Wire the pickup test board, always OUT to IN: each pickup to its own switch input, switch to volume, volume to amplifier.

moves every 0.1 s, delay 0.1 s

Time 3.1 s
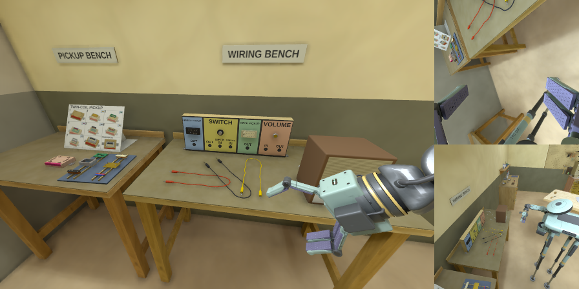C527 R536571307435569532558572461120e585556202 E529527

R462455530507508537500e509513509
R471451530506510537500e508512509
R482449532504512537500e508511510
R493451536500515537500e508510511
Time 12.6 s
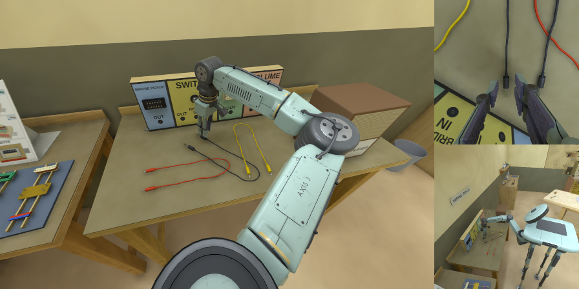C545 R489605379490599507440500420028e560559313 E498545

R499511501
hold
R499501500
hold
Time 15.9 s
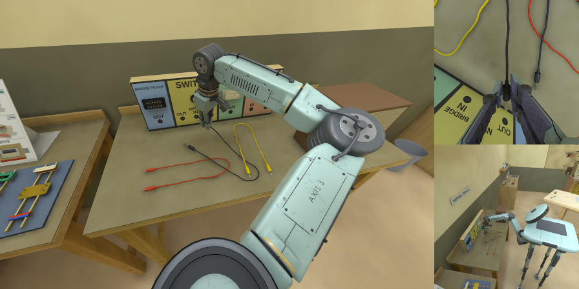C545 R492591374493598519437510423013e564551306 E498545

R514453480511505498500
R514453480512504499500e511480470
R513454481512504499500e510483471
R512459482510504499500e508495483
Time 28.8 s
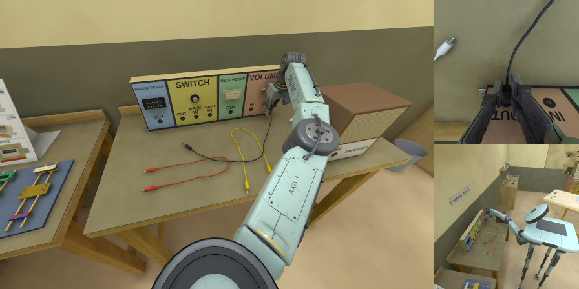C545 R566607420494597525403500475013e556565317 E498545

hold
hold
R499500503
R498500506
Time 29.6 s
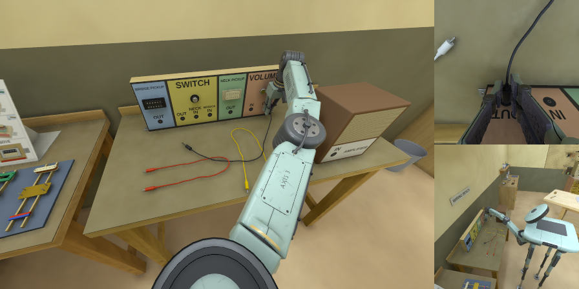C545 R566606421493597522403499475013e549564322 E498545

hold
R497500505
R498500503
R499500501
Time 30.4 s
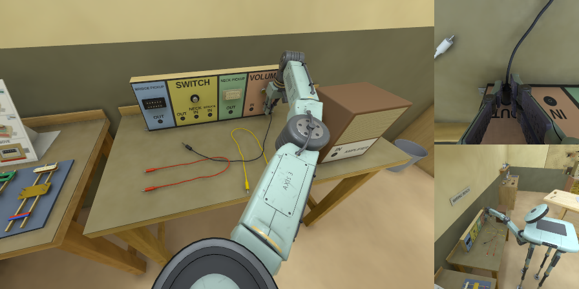C545 R566607421494597523403500475013e552565320 E498545

hold
hold
R501500500
hold
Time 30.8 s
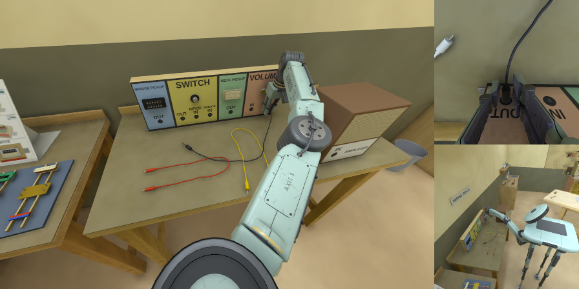C545 R566606421494597524403500475026e553565319 E498545

hold
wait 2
R500495498500500500497
R501488494500499499500e506491495
R503480484500495499500e517486484
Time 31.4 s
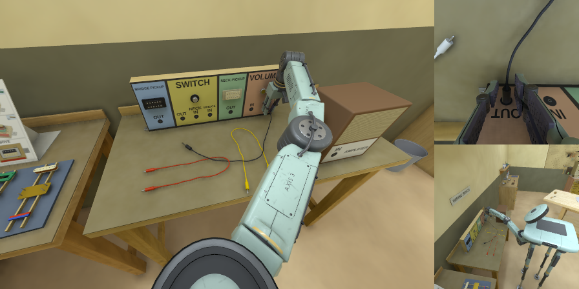C545 R566606421494597524403500475027e553565319 E498545

R503475475501492498500e529489472
R493480471503490496500e536493464
R481486471506489493500
R471491470507488492500
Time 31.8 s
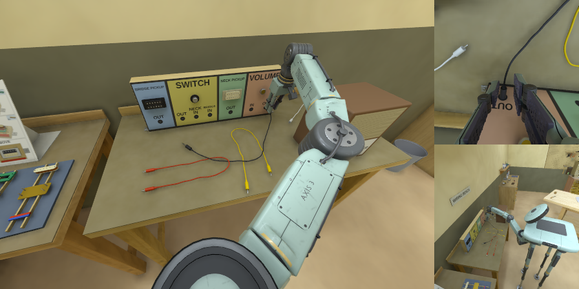C545 R565597412495597526406505466025e564560309 E498545

R465492469509487491500
R459494467510486489500
R457495466509486489500e517494469
R456495466508486489500e511490475
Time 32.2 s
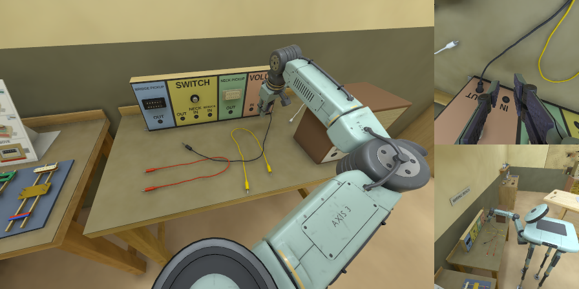C545 R551594398504592538416524451025e577559292 E498545

R458495467506487490500e507490481
R456496466504486492500e504491486
R456497467502486493500e502491490
R457498467501486495500e500492494
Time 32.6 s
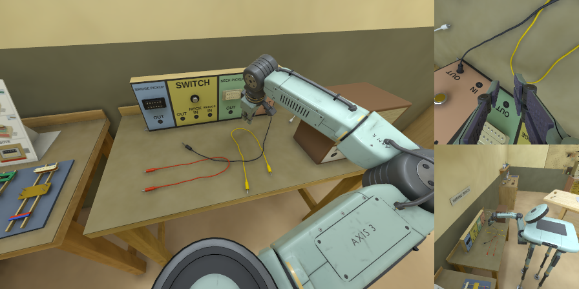C545 R533592384509587549432541439025e580555283 E498545

R456499467500486496500e499494498
R457500467499486497500e498495501
R455500466498485498500e497495503
R455500466498485498500e496495506
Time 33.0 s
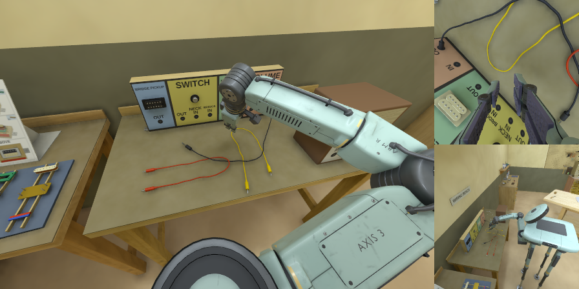C545 R514592369505586551449546427025e580552281 E498545

R455500466498484498500e493495510
R456501466497485498500e491493513
R457502467495485497500e488492518
R456504466493485497500e484491523
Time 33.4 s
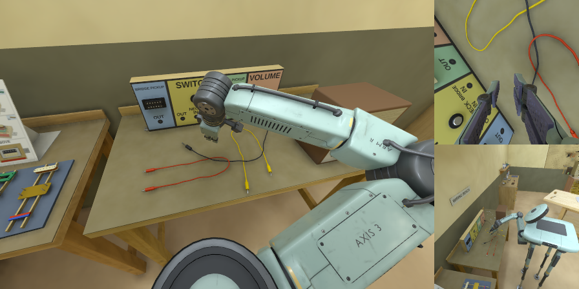C545 R496592355497587549468546417025e578549284 E498545

R456506466491485497500e481492527
R456507465488484497500e477493531
R456509466485484497500e474495535
R458511467484484498500e470499536
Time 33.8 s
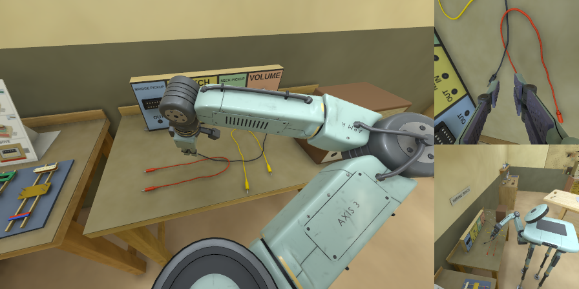C545 R477594340492593537490536407025e569545295 E498545

R458512466483484499500e468503536
R459511467483485499500e467505535
R463510470485486500500e468507531
R470508476488488501500e475509524
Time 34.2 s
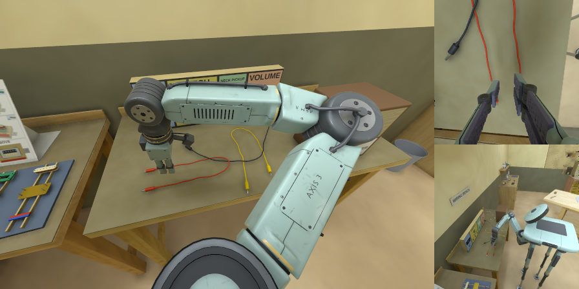C545 R460599325490599512513513402025e556545311 E498545

R481505484492492501500
R490503491495496501500
R496501496
hold
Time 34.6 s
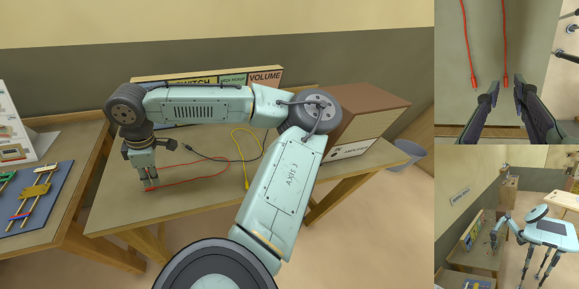C545 R450602317488599497526500403025e547548318 E498545

R500500500
hold
R500502501
R499506501
R497514501500499500500
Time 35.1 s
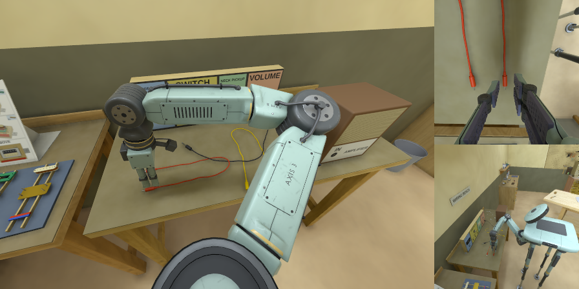C545 R450602317488599497526500403025e547549318 E498545

R495523501
R495526501500499500500e496507505
R497523501e499505503
R499516501e500506502
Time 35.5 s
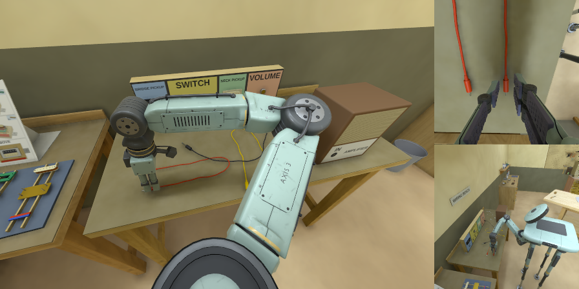C545 R448610318488599496527500404025e546552320 E498545

R500511500
R500506500
hold
hold
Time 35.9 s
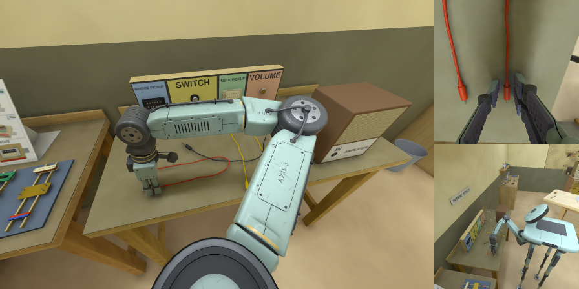C545 R448615318488599497527500404025e546553321 E498545

R500501500500500500475
hold
hold
R500501500
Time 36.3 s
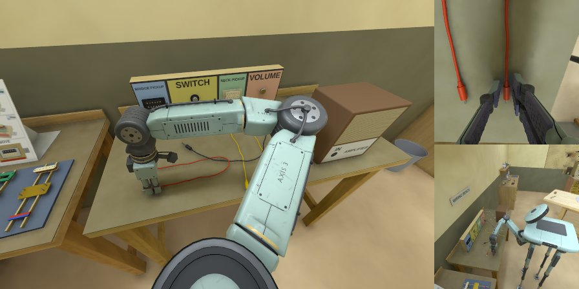C545 R448615318488599496527500404016e545553321 E498545

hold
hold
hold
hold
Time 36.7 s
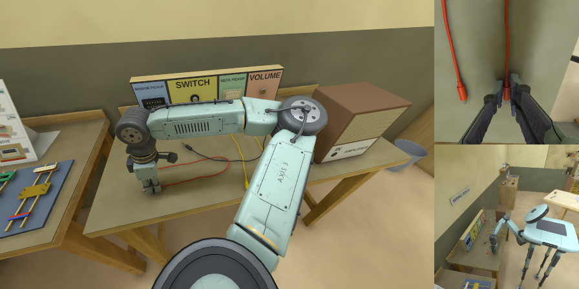C545 R448615318488599497527500404011e546554321 E498545

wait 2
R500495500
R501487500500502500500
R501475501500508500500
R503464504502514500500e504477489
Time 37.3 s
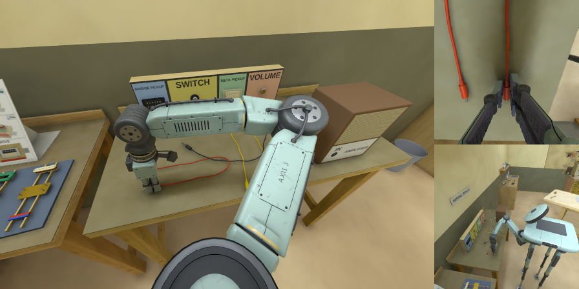C545 R448613318488599497526500403010e546553321 E498545

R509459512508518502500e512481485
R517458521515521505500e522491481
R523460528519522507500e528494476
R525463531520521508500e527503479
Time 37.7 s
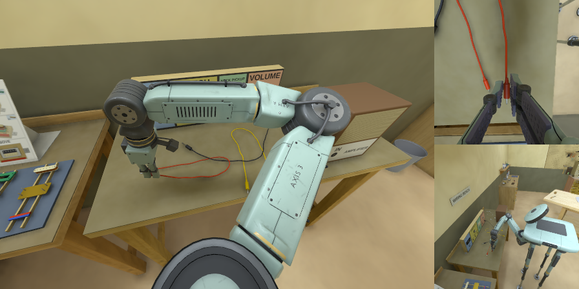C545 R452597323485598511501512401012e551546315 E498545

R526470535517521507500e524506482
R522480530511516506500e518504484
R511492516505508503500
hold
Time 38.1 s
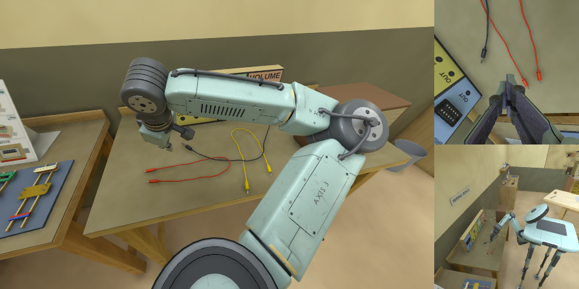C545 R463583337482590539470533411000e562547306 E498545

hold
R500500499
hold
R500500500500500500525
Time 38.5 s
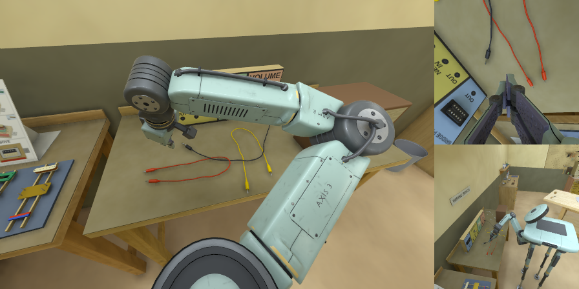C545 R463583337482590540469533411000e562547306 E498545

R498503499499499499500
R496506497497497498500
R492511492493494497500
R488517488490491496500
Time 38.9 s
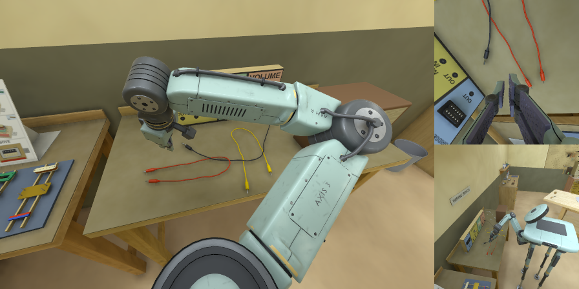C545 R462584336483591538471532410011e561547307 E498545

R485523485487488495500
R482528482484486494500
R482527482484486495500
R484522484487487497500e481513518
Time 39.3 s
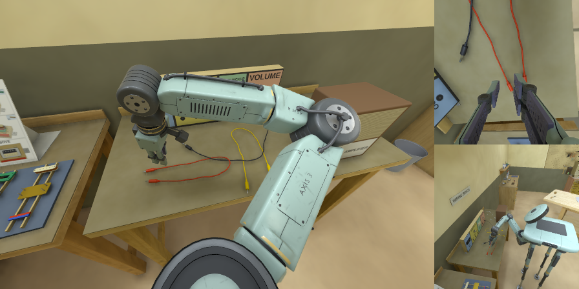C545 R456594330485597517489516402025e554551315 E498545

R489516488490490498500e487509512
R493509493494494499500
R497505497
hold
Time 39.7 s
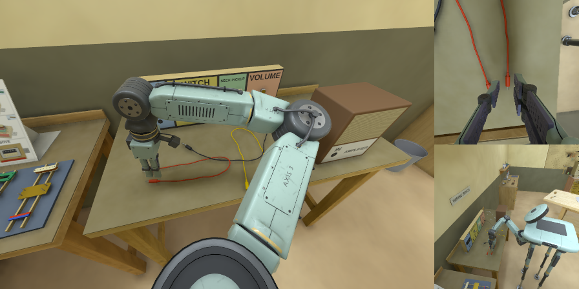C545 R451601325488599500504501400025e547556321 E498545

R500500499
hold
hold
R499504501
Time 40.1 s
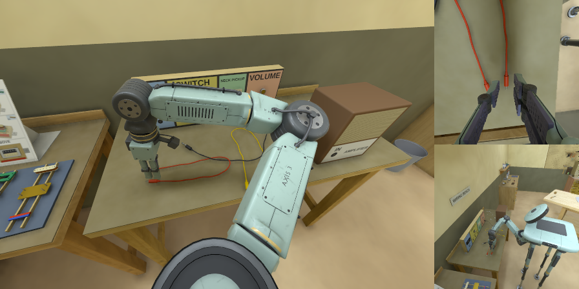C545 R451601324488599500504500400025e547556321 E498545

R499509500
R497517500
R495524500500501500500
R496525500
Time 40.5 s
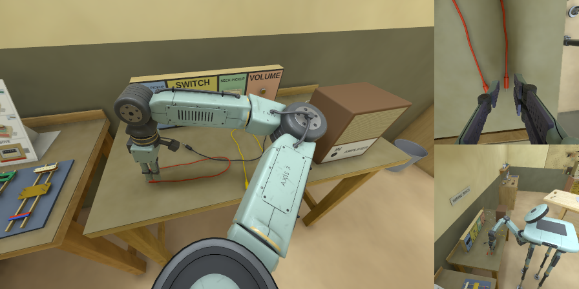C545 R450605324488599500504500400025e547558322 E498545

R499521500e500506501
R500514500
R500509500
R500504500
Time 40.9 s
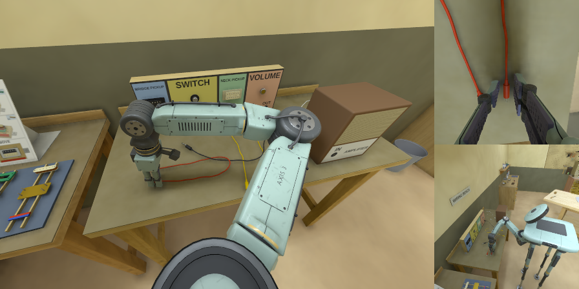C545 R449614324488599500504500400025e546561323 E498545

hold
hold
R500501500500500500475
hold
hold
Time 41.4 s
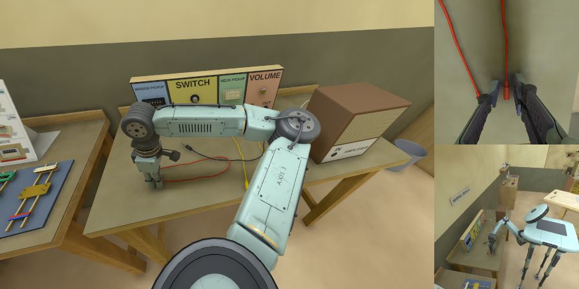C545 R449615324488599500504500400024e546562323 E498545

hold
hold
hold
hold
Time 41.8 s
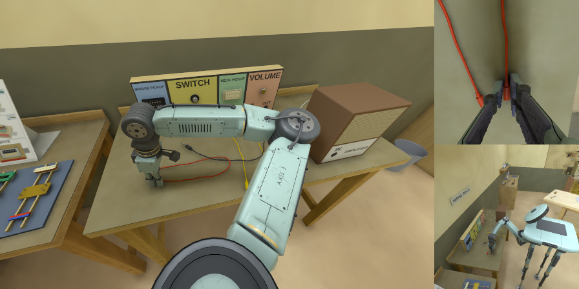C545 R449615324488599500503500400011e546562323 E498545

hold
hold
hold
R500494500
R500486500500502500500
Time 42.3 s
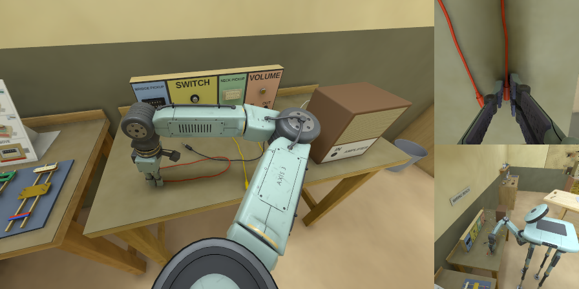C545 R449615324488599500503500400011e546562323 E498545

R501474501500508500500
R504464505502514501500
R512458514509518503500e514472482
R520460524516519505500e523473474
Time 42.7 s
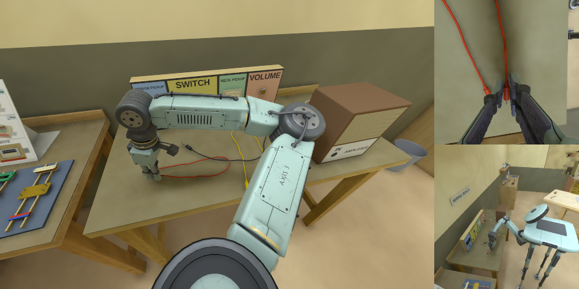C545 R450605325487599503492502400011e547556321 E498545

R526461531520520506500e529478469
R528466535520519507500e529485469
R530473539517519507500e527493472
R531480541512519506500e522499478
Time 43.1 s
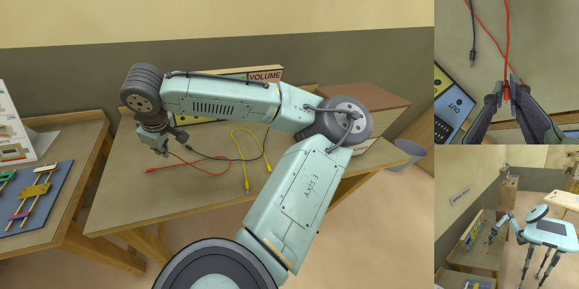C545 R460589338483593532464524410011e558547309 E498545

R533488544508519505500e517503483
R533494544504518505500e512504488
R534498545502518504500e509505492
R534501545501518504500e505505496
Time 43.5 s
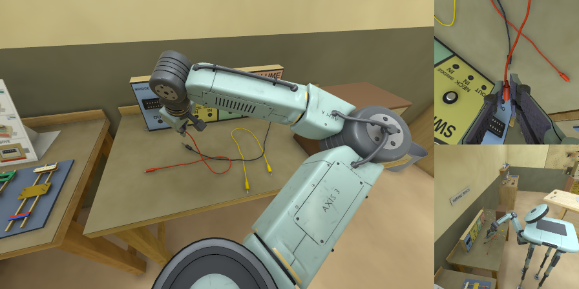C545 R473583356487587547439530427011e566548302 E498545

R532505544498517504500e502505500
R530510543495517505500
R528520541491518506500
R525529538486517506500
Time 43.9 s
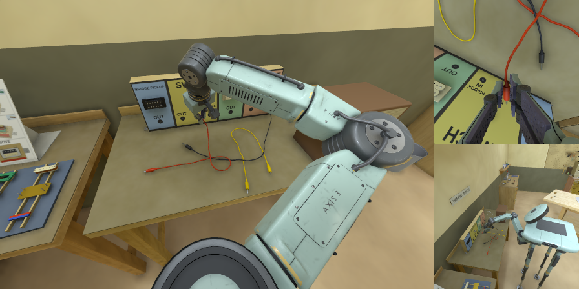C545 R487584375493588547420523445011e567551302 E498545

R520535533482517506500
R513536529482516505500e480513525
R505530525487513503500e480510522
R499521522492510502500e480507520
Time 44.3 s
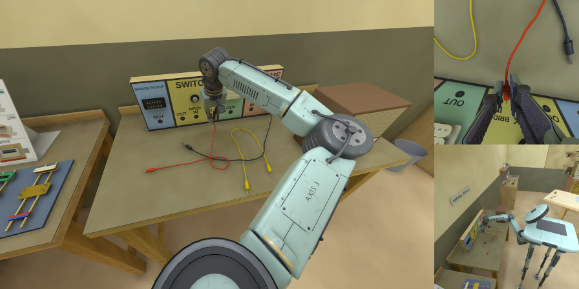C545 R496598389495596526407505463011e561558310 E498545

R496513517496508501500
R496508512498506500500
R497504506499503500500
hold
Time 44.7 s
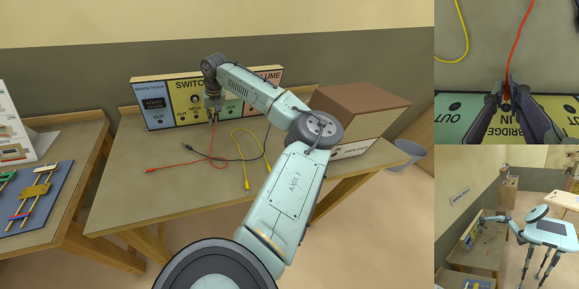C545 R496604397496598518403500475011e554560317 E498545

R500500500
hold
R500500501
R499500504
R499501507
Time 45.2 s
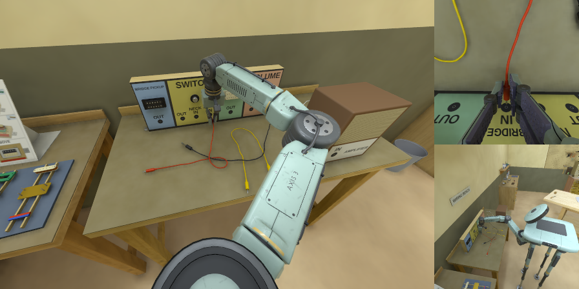C545 R495605398496598518403500476011e554560318 E498545

R498501507
R498500507
hold
hold
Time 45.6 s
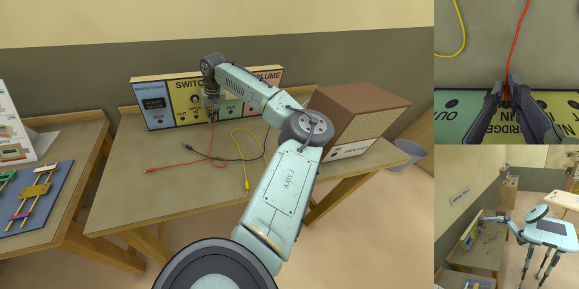C545 R495605401496598517403500476011e551561319 E498545

hold
R500498502502500501500
R499497504504500501500
R498497507504500501500
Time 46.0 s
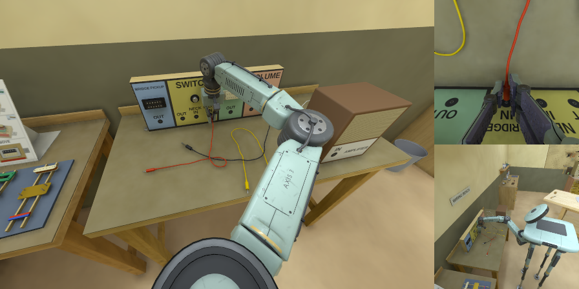C545 R495605401495598519403500476011e552561319 E498545

R498498509503500501500
R498499509503500501500
R498499510
R498500508503500500500
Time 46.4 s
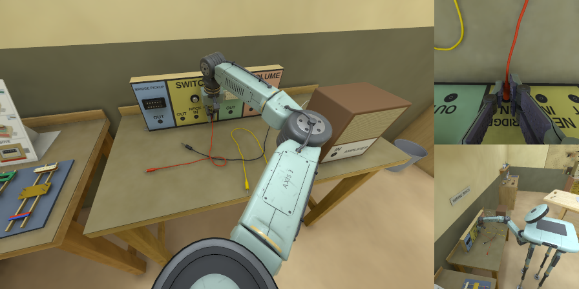C545 R494605404494598521403500475011e551561320 E498545

hold
hold
R499500505
R500500503
R500500501
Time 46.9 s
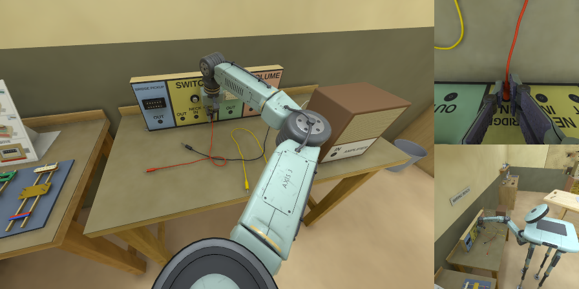C545 R494605404495598521403500475011e551561320 E498545

R500500500e504497496
R500500499
hold
hold
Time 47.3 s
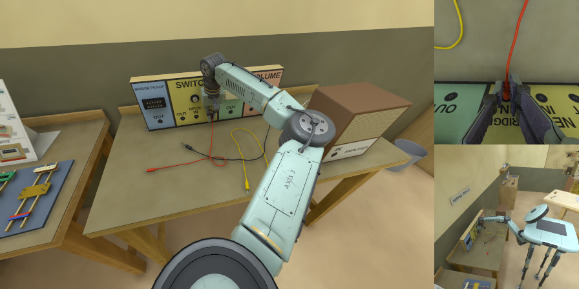C545 R494604403494597523403500476011e552561319 E498545

R500500500500500500514
hold
hold
hold
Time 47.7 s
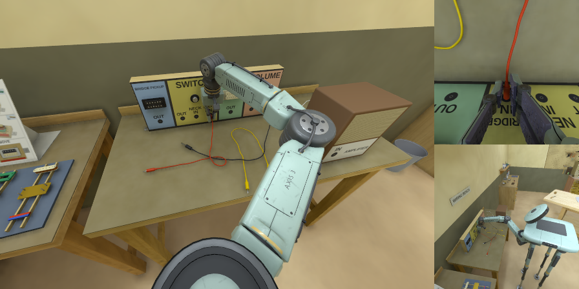C545 R494604403494597524403500476015e552561319 E498545

hold
hold
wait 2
R501495498500500500503
R501490495
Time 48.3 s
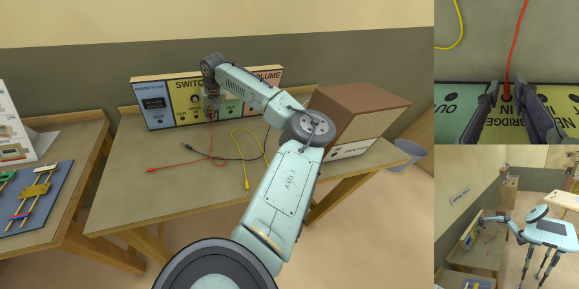C545 R494604403494597524403500476025e553560318 E498545

R503483487500498500500
R504478480501495499500
R499477472507491497500e520487480
R491480466513487495500e525485473
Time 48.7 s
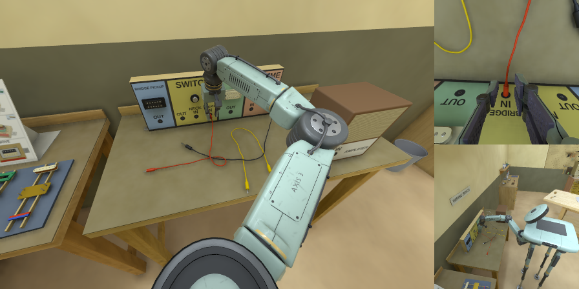C545 R495597397494597525404502471028e555558316 E498545

R483486463516484494500
R477492462514482493500
R474499461506480493500
R473505460497479494500e500497499
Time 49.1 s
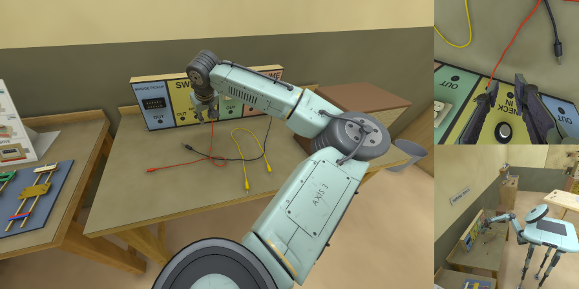C545 R486592379494590544418520447028e565553305 E498545

R476512464488480495500
R480517470481482496500
R484519477479485498500
R489516483482488499500
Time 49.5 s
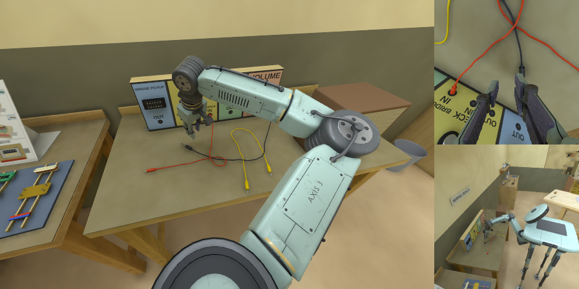C545 R478597366491597525434513426028e563554308 E498545

R493512488487492499500
R495507492492495500500
hold
R499501499499499500500
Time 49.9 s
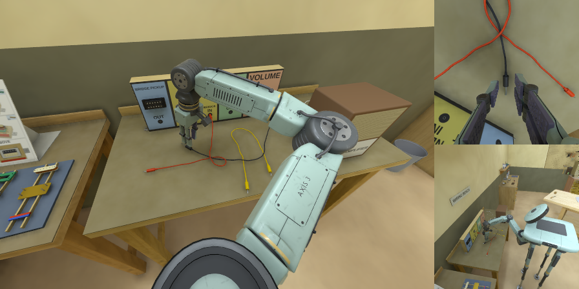C545 R475601361490599507443500418028e559558313 E498545

hold
hold
R500504501
R499510502e501503500
